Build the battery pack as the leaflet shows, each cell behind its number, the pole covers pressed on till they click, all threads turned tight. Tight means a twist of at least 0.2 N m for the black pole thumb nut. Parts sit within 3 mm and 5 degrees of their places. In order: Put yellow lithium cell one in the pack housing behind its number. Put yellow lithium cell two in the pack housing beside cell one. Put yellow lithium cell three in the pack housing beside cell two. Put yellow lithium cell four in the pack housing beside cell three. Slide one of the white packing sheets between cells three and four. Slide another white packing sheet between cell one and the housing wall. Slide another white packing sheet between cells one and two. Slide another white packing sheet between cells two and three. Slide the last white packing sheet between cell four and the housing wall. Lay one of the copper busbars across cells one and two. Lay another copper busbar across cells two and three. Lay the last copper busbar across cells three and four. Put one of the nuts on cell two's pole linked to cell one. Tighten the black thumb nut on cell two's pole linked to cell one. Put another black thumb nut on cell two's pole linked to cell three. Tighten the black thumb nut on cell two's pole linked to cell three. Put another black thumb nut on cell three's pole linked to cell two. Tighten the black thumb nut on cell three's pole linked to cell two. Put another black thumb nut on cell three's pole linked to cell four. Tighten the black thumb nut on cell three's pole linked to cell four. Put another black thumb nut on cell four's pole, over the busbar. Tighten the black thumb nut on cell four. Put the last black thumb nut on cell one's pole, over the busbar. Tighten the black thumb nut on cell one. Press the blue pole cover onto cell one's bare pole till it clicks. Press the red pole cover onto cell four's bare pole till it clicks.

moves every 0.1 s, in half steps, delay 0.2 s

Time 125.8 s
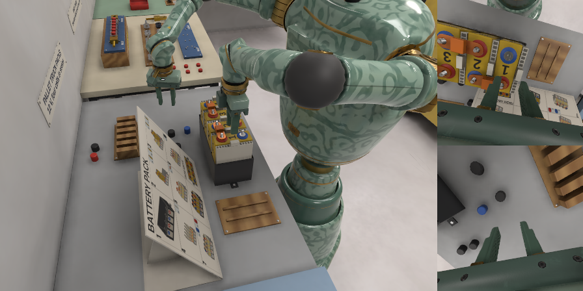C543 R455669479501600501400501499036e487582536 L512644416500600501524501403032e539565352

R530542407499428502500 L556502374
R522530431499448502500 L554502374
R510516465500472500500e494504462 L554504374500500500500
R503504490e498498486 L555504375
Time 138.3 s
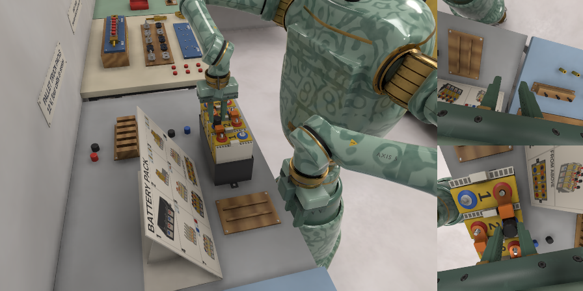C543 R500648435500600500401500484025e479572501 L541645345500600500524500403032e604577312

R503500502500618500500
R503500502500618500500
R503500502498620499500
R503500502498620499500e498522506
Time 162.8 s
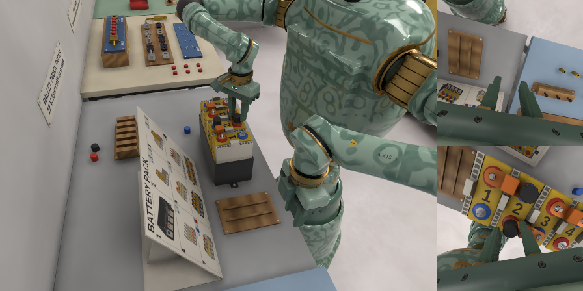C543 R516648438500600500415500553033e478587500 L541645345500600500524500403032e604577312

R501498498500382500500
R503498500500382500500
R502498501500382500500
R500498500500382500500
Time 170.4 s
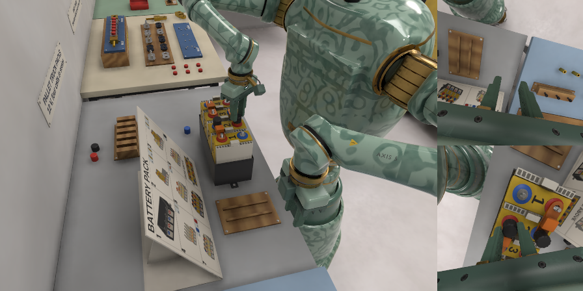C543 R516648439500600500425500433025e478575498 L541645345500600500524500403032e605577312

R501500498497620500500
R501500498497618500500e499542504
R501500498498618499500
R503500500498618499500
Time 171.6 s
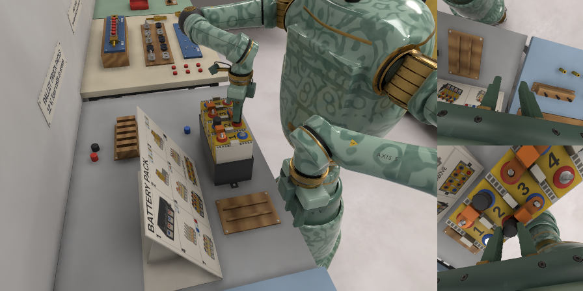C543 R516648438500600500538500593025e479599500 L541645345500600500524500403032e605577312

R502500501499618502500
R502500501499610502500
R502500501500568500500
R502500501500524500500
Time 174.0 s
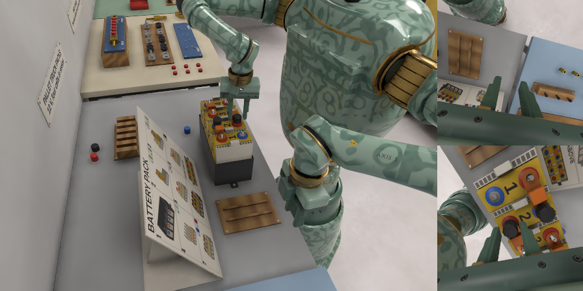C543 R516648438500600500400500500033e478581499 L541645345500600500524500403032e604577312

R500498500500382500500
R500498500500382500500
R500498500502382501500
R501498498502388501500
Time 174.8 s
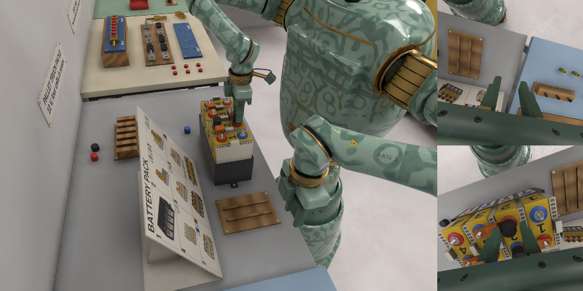C543 R516648438500600500518500402033e480568496 L542645345500600500524500403032e604577312

R500498500500550500467
R500498500500600500500
R500500500498618499500
R501500498498620499500
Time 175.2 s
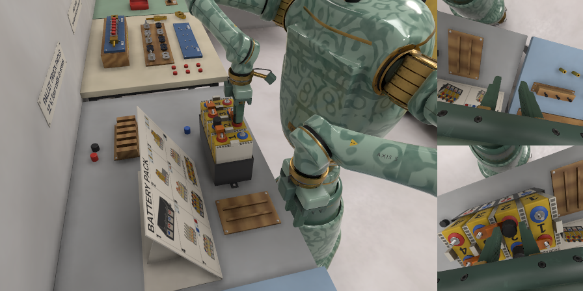C543 R516648439500600501506501400026e480569496 L541645345500600500524500403032e604577312

R501500498498620499500
R501500498498620499500
R501500498498620499500
R503500500498618499500
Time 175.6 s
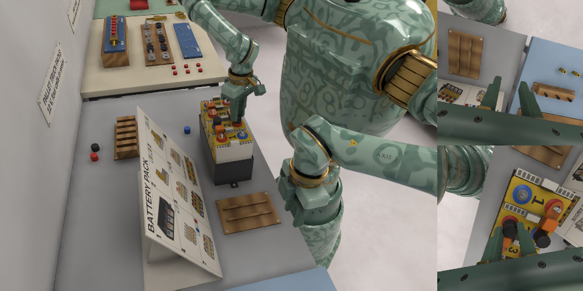C543 R516648438500600500426500433025e478576498 L541645345500600500524500403032e605577312

R503500500498618499500
R503500500500618500500
R503500500500618500500
R503500500498620499500
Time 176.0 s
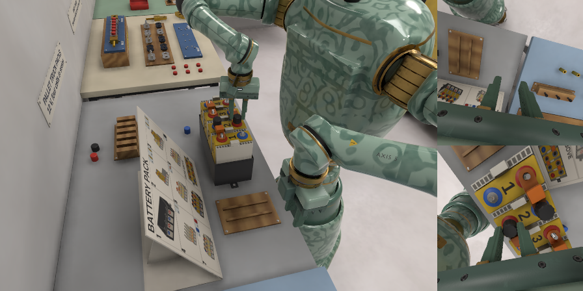C543 R516648438500600500401500517025e478583499 L541645345500600500524500403032e605577312

R503500500498620499500
R503500500498618499500
R503500500498618499500
R503500500497620500500
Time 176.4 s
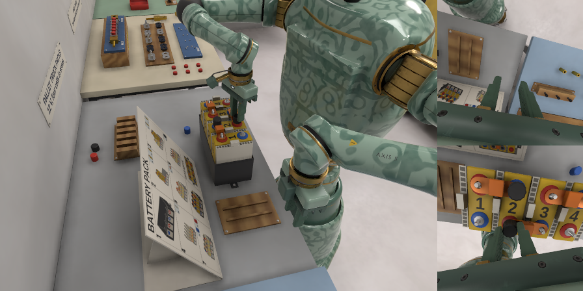C543 R516648438500600500452500588025e478590500 L541645345500600500524500403032e605577312

R503500500497620500500
R503500500500620500500
R500500500500622500500e510548497
R502500501500616500500
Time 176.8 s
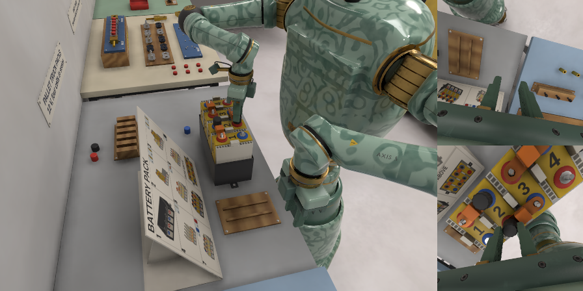C543 R516648438500600500537501593026e478598500 L541645345500600500524500403032e605577312

R502500501498592499500
R502502501500562500500
R502502501500534500500
R502502501500514500500
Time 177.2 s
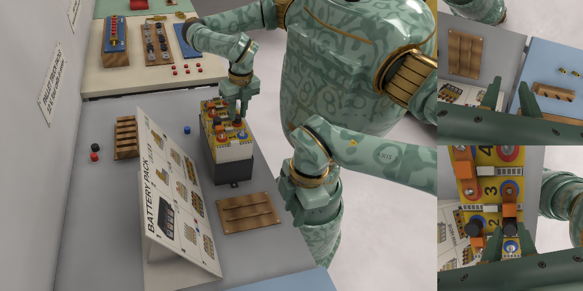C543 R516648438500600500592500538026e480607500 L541645345500600500524500403032e604577312

hold
hold
R502502501500522500500
R502502501500540500500
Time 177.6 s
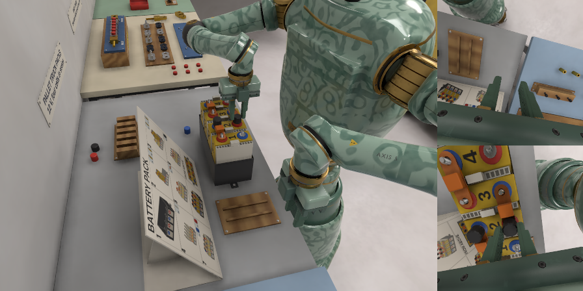C543 R516648438500600500597500523025e481609500 L541645345500600500524500403032e604577312

R502500501500528500500
R502500501500510500500
hold
hold
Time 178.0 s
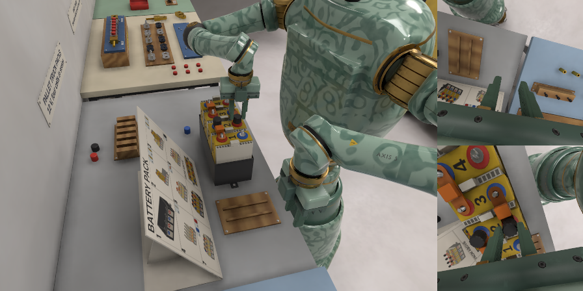C543 R516648438500600500600500506025e481610500 L541645345500600500524500403032e604577312

R502500501500504500511
hold
R502500501
hold
R499488504500498500500
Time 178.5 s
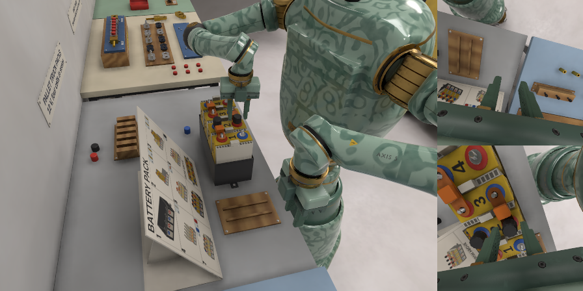C543 R516648438500600500600500504036e481610500 L541645345500600500524500403032e604577312

R497466508500496500500
R486460524500488500500
R467472551500474500500
R451490578500460500500
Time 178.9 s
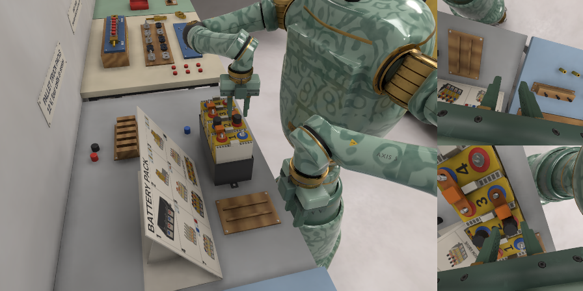C543 R515645439500600500600500505036e481608500 L541645345500600500524500403032e604577312

R437502598500450500500
R436508607502446501500
R437508606502446501500
R455508599502450501500
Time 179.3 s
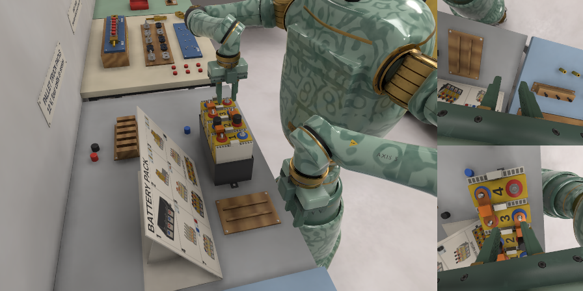C543 R507642452500600500596500528036e482602522 L541645345500600500524500403032e605577312

R481510592502456501500
R502524581502462501500
R510544574500468500500
R511570567500472500500
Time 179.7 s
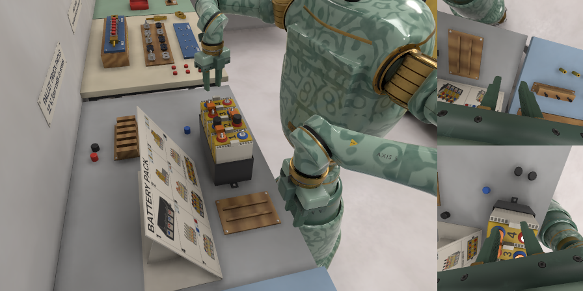C543 R496644476500600500576500565036e495595548 L541645345500600500524500403032e605577312

R514594560502474501500
R520608559502476501500
R523612559502476501500
R520598552502478501500
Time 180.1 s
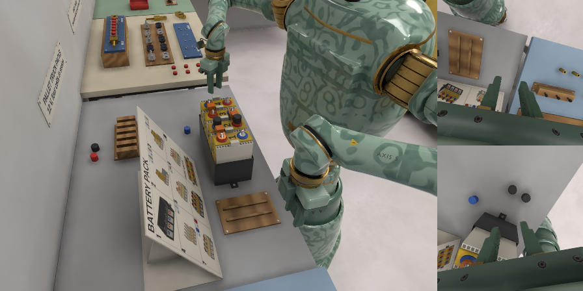C543 R498659491500600500559500581036e509594562 L542645345500600500524500403032e605577312

R515572540500484500500
R509544525500490500500
R504518511
hold
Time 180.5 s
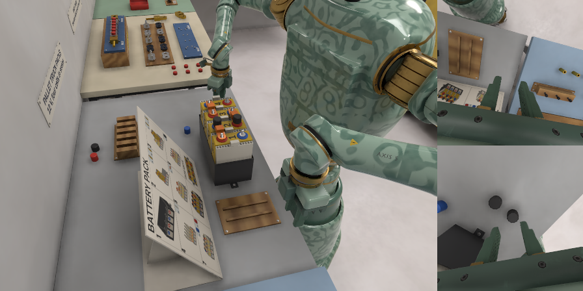C543 R503680502500600500546500589036e515595566 L541645345500600500524500403032e605577312

hold
R502520497
R502540494
R501544496
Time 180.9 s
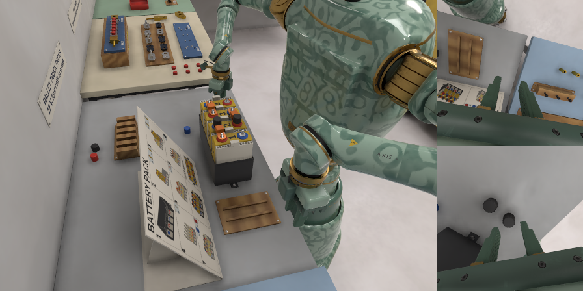C543 R503682503500600500544500590036e516595567 L541645345500600500524500403032e604577312

R500538500
R502522501
R502506501
hold
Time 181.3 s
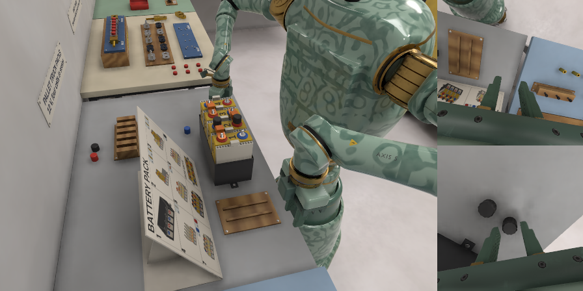C543 R503691502500600500544500590036e513600564 L541645345500600500524500403032e604577312

hold
R500500500500500500464
hold
hold
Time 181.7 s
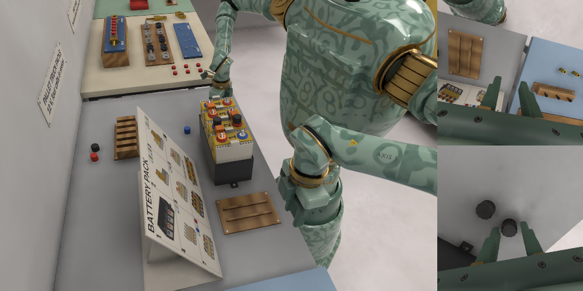C543 R503692502500600500544500590034e513600564 L541645345500600500524500403032e604577312

hold
R500484497500494500500
R499458492500482500500
R496430482500458500500
R491408470500428500500
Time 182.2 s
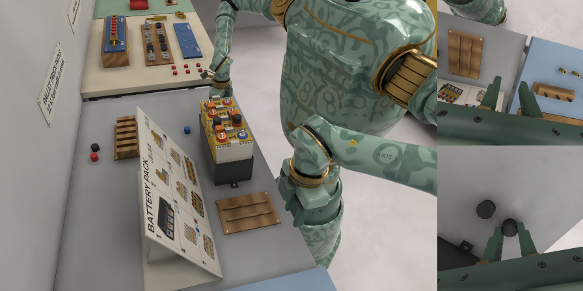C543 R503691502500600500543500590026e513600564 L541645345500600500524500403032e604577312

R488398460500406500500
R486398456501396498500
R485414460501406498500
R490454477501446498500
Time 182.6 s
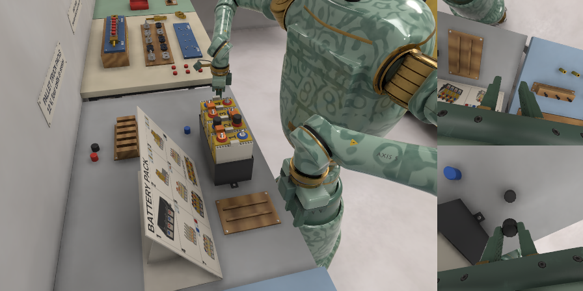C543 R501673496500600500495500600026e513595565 L542645345500600500524500403032e604577312

R498486493500482500500
hold
hold
hold
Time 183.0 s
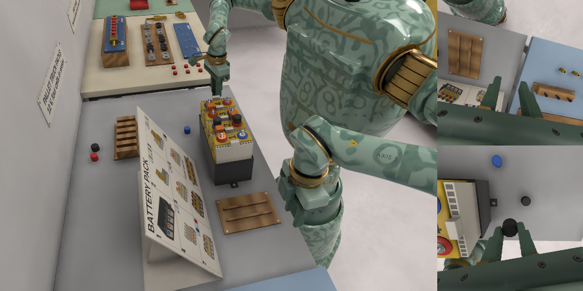C543 R499661491500600500453500588026e509595562 L541645345500600500524500403032e604577312

hold
hold
R500500500
hold
R499500502
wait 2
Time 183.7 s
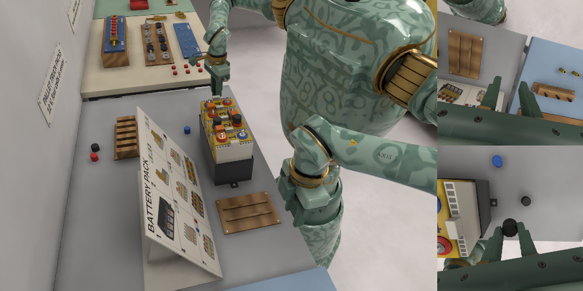C543 R499661491500600500453500588026e509595562 L541645345500600500524500403032e604577312

hold
R485474490500476500500e488490493
R468448482500448500500
R460432473500424500500
R462430465500408500500
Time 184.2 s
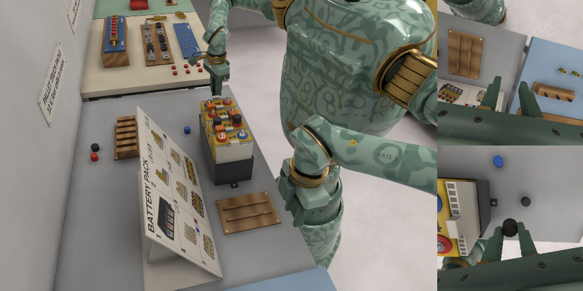C543 R498659490500600500446500584026e508594561 L542645345500600500524500403032e604577312

R475442457500400500500
R489460453502396501500
R498474450502392501500
R504480450500392500500e462482455
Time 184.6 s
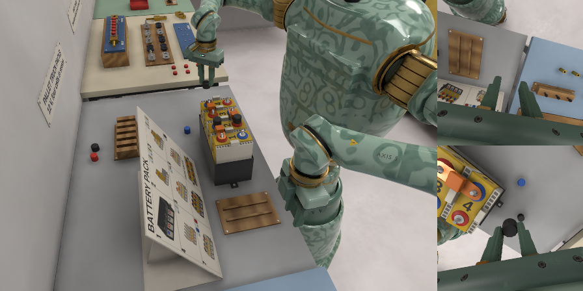C543 R490646483500600500406500535026e501591555 L541645345500600500524500403032e604577312

R510484452500394500500
R513488454500394500500
R516492457500394500500
R521494461500394500500
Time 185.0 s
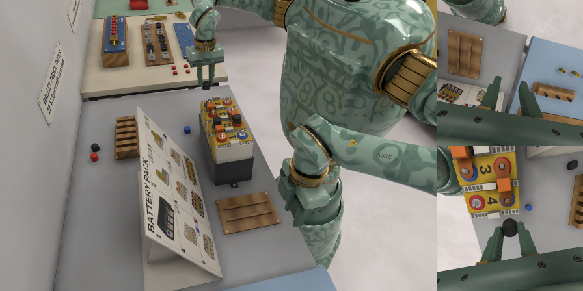C543 R491641472500600501410500456026e492588545 L541645345500600500524500403032e604577312

R527496463500394500500
R530498465500394500500
R534502466500394500500
R538504469500394500500
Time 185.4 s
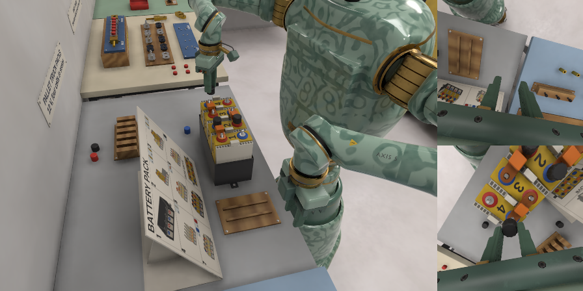C543 R495640463500600501470500405026e486585535 L541645345500600500524500403032e604577312

R548504472500394500500
R555504475500396500500
R552504480500412500500
R542504485500432500500
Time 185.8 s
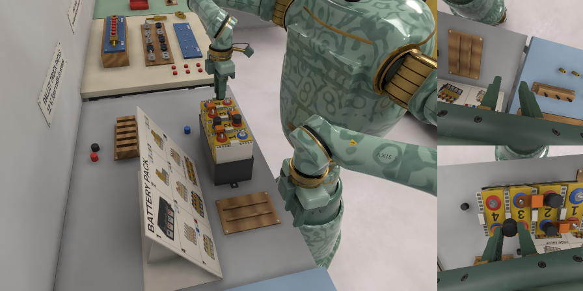C543 R504641457500600500548500412026e482581526 L541645345500600500524500403032e604577312

R523502493500462500500
R507500498
hold
R500500500500500500500
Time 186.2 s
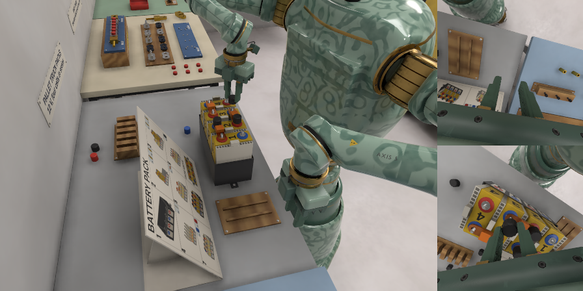C543 R512641453499600500585501447026e480579518 L541645345500600500524500403032e604577312

hold
R502502501
R500516500
R498530499
R498534499
